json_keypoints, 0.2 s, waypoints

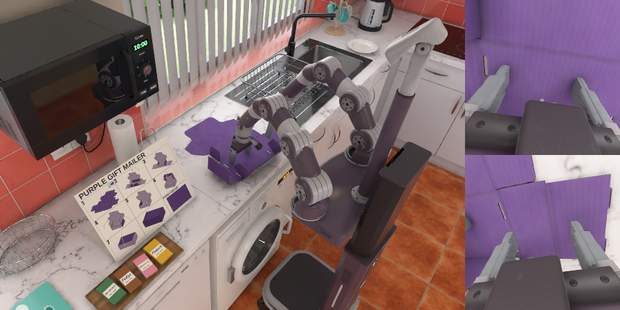R 496 -171 958, 6 22 -97, -2 -97 -23, 80. L 523 47 926, 10 0 -99, -4 -100 0, 94. Base. Camera -305 1007 2137, 49 -54 -69, -72 -69 2
{"right": {"points": [488.2, -197.6, 1074.3, 496.7, -121.8, 968.9, 494.9, -219.5, 946.3]}, "left": {"points": [510.9, 47.3, 1045.4, 521.2, -10.1, 926.1, 525.6, 103.7, 926.1]}, "base": [0.0, 0.0, 0.000]}

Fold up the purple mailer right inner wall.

{"right": {"points": [494.1, -226.9, 1064.1, 497.3, -163.3, 950.6, 494.7, -262.9, 939.1]}, "left": {"points": [511.1, 47.7, 1037.5, 521.9, -9.6, 918.3, 526.1, 103.9, 918.2]}, "base": [0.1, 0.1, 0.000]}
